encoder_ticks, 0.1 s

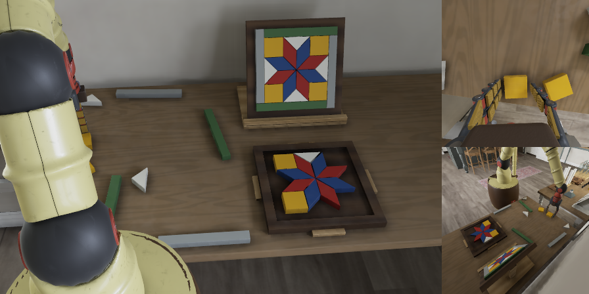R joints -14 29 35 80 0 36 93, 621 154 33, -1 0 -100, -98 -20 0, 70. Torso joints 237. Base. Camera -317 -177 870, 72 -6 -70, -8 -100 0
1884,2382,2444,2956,2053,2458,3104,70,237,0,0,2048

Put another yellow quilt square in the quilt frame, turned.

1883,2382,2443,2955,2053,2459,3104,48,237,0,0,2048
